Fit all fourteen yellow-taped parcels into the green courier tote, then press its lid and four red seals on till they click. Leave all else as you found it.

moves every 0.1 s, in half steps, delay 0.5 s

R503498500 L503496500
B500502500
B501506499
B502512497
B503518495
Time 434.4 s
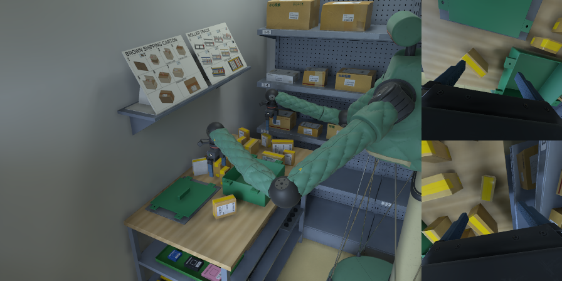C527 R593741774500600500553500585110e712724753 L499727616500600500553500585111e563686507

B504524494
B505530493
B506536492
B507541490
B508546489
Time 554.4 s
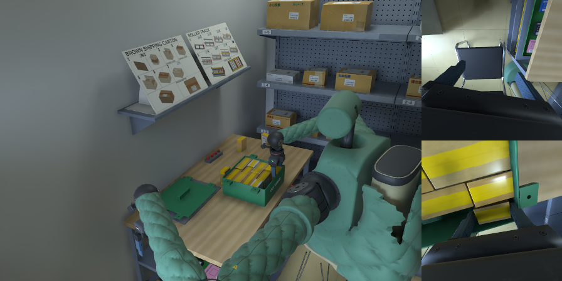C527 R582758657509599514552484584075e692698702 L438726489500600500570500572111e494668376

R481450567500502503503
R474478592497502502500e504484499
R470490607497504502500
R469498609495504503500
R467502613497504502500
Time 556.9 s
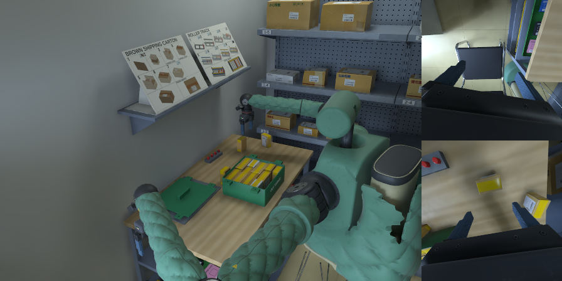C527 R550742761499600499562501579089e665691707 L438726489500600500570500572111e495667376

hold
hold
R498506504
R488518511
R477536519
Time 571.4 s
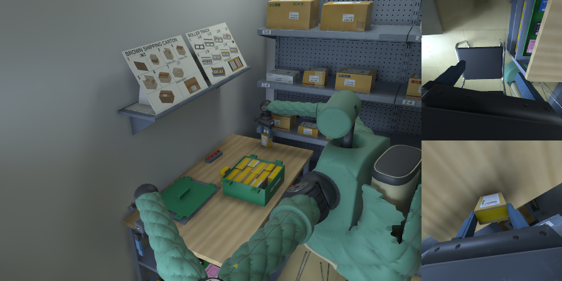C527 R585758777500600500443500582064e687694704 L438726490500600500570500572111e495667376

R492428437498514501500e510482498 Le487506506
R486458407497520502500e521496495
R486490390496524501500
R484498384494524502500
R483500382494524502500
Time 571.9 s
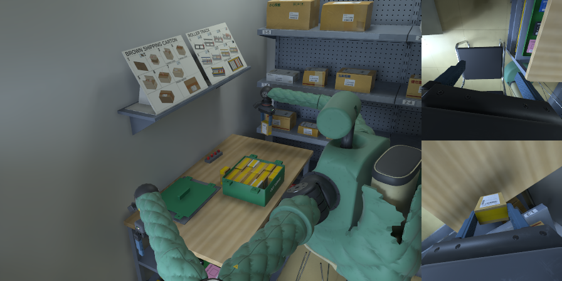C527 R584733775500600500445500583064e689685704 L439727489500600500570500572111e495668376

R483502382494526502500
R482502381496526501500
R482500381496524501500e506502498
R484500379494524502500e504496499
R483500378494526502500 Le490500507
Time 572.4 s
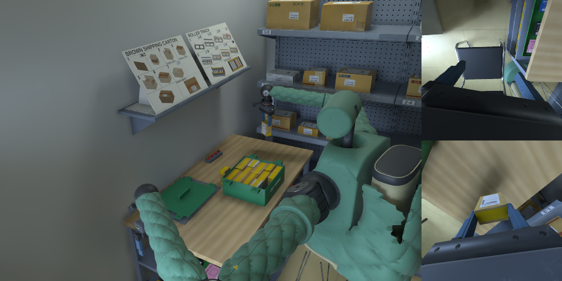C527 R580728748498600497462502593064e698685701 L438726489500600500570500572111e495668376

R482502381494526502500
R482500381494526502500
R484504379493526500500
R483502382493524500500
R483500382493524500500
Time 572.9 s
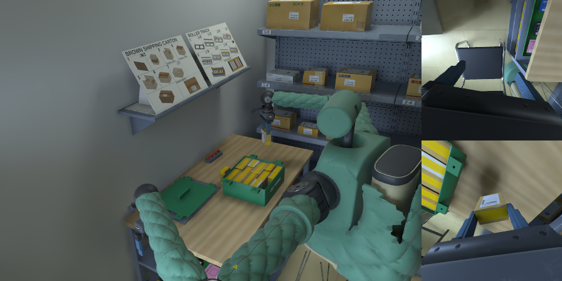C527 R575728718497600495484504599064e701685700 L438726489500600500570500572111e495668376

R482500381496524501500
R483500382496524501500e464502511
R484502379493526500500e455500512 Le489508508
R485500381493526500500e450500513
R484502379493526500500 Le489518508
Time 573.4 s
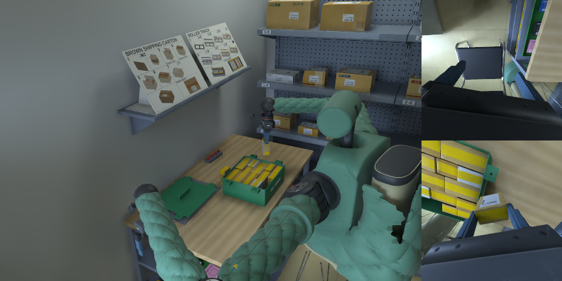C527 R570728688495600492506509599064e699686701 L438726489500600500570500572111e495667376

R484498379494524499500
R484498379494524499500
R483502382493524500500
R485498388493524500500
R487498394494522499500
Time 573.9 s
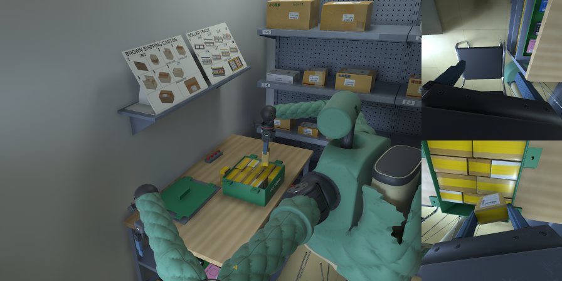C527 R565729658493599489528512595064e689686704 L438727489500600500570500572111e494669376

R490500419494518499500
R495500447496512501500
R499498474
R503496490
hold
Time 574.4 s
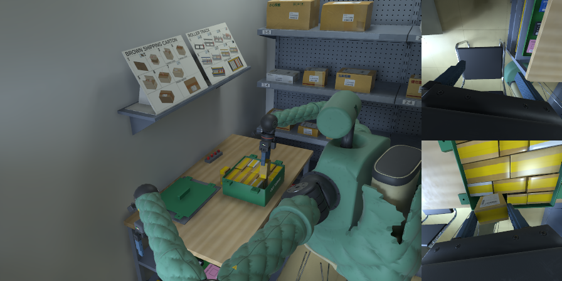C527 R561729628491599487548516586064e669687707 L438726489500600500570500572111e494668376

R502498499
hold
hold
hold
hold
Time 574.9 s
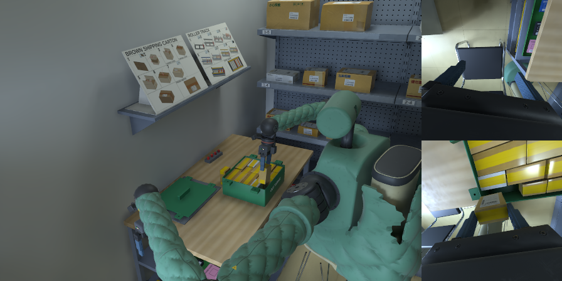C527 R560729621490598485552518584064e663687707 L438726489500600500570500572111e494668376

hold
hold
R504498502
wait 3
R501510502
R501526504
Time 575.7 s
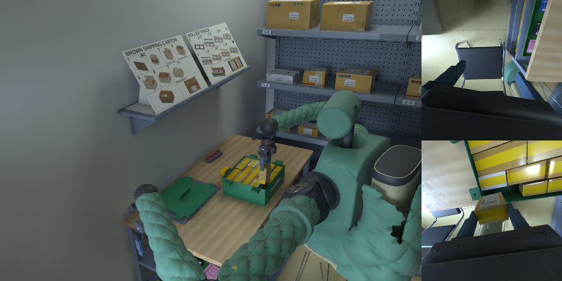C527 R559730621490598485552518584064e663687707 L438726489500600500570500572111e494668376

R501550504
R501568502e499532498
R503580500500500500500
R503580500
R500574497
R500564493
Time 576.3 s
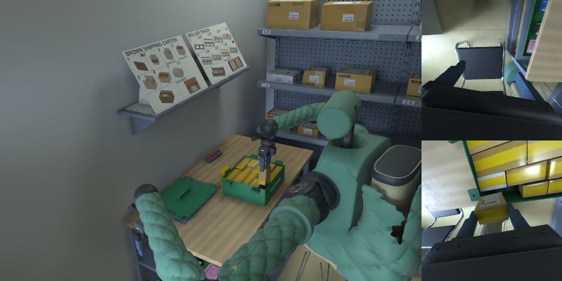C527 R559733622490598485552518584064e664691707 L438726489500600500570500572111e494668376

R500548493
R500530497500500500510
R502512499500500500506
R503502500
hold
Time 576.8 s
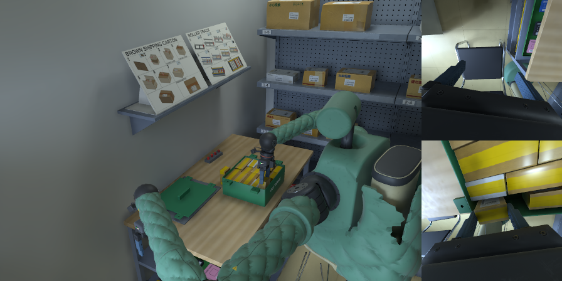C527 R559753622491598485552518584064e664701706 L438726489500600500570500572111e494668376

hold
hold
R503482500
R503462500
R500436500e492464506
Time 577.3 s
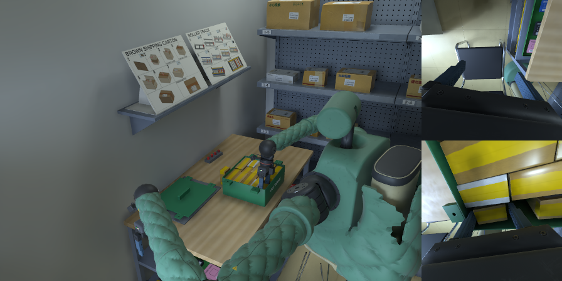C527 R558759621491598485552517584070e663703706 L438726489500600500570500572111e494668376

R496418505
R481420521502502499500
R464442540505502497504
R442468560507504495500
R428486575508504494507e448486500
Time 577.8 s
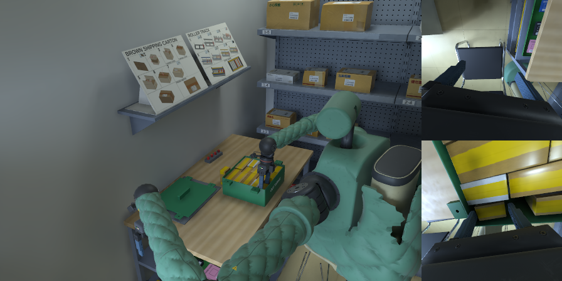C527 R558753621491598485552517584070e663699706 L438726489500600500570500572111e494668376

R421496580508504494500e446490499
R421498580508504494500e446490499
R421498582509504496500e442488497
R424500580509502496504
R425496577509502496500
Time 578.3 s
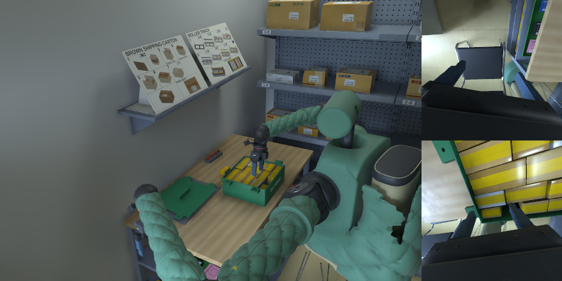C527 R547740633494599489554512583077e656692707 L438726489500600500570500572111e494668376

R430498571509504496500
R449498556
R468498537504502499500
R487498519
R496498505503500500500
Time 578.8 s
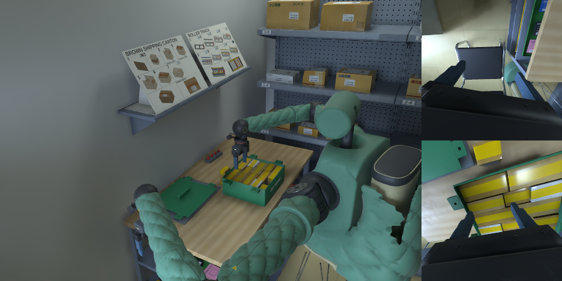C527 R526740653499600496557504582081e643689706 L438726489500600500570500572111e495668376

hold
hold
hold
hold
R496504505
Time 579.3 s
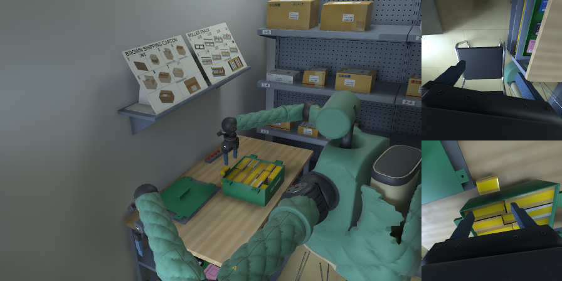C527 R518740662500600499558500581081e637689705 L438726489500600500570500572111e495668376

R488512511
R475528520e475510496
R467542526500498500500 Le489502508
R470556523
R480560517
R492552510
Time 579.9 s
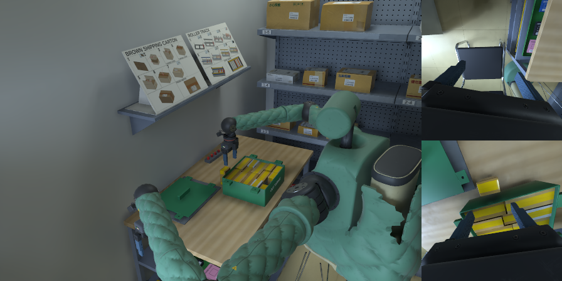C527 R516742663500600500558500581081e636689705 L438726489500600500570500572111e495668376

R498530504
R501512502
hold
hold
R502498499501500502464
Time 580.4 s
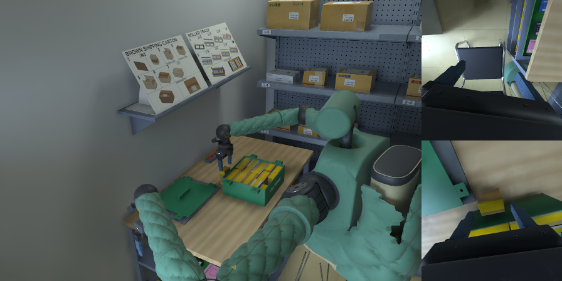C527 R510755668501600500558500582081e631694704 L438727489500600500570500572111e495667376

hold
hold
hold
hold
hold
hold
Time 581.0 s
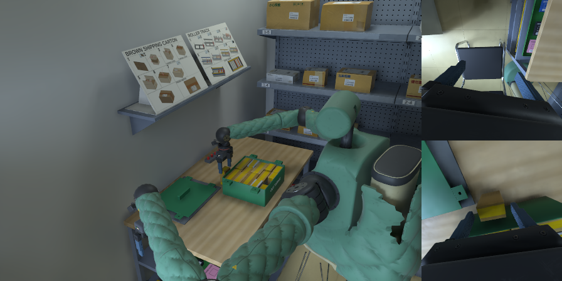C527 R510757668500600500558500582081e631696704 L438726489500600500570500572111e495667376

hold
R503480500
R503462500
R503432500
R504410499e487460499
R504394499e487454499
R507390495e490452500
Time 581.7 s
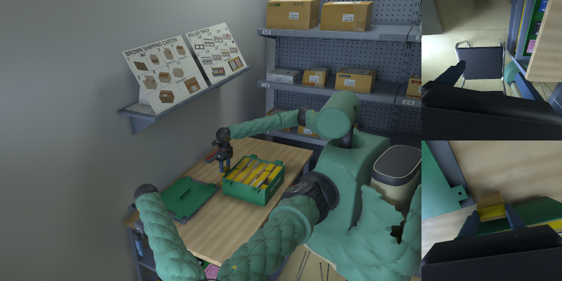C527 R510757668500600500558500582057e631695704 L438726489500600500570500572111e495667376

R524404486e500460500
R545420473499498498500e517464503
R571456458
R590478447500498500500
R598498441500498500500
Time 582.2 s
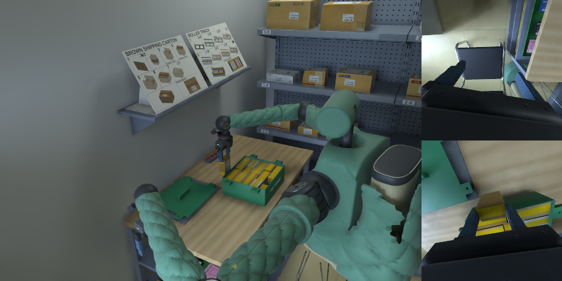C527 R510735667500600500558500582057e631685704 L438727489500600500570500572111e495667376

R600502440
R600506437499496498500e552502505
R598504438
R597502439
R598504438497498500500
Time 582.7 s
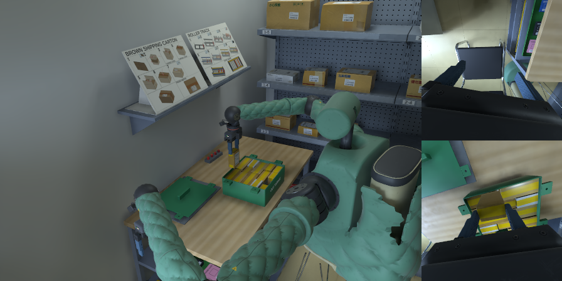C527 R527724657499600501556500583057e643681706 L438726489500600500570500572111e495668376

R595504441
R587504446499496498500e539500500
R566502461
R545500473
R522500487
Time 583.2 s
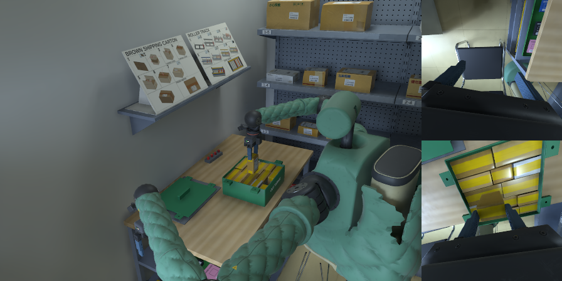C527 R551725641500600500555500584057e659681707 L438726489500600500570500572111e495668376

R511498495
hold
hold
hold
hold
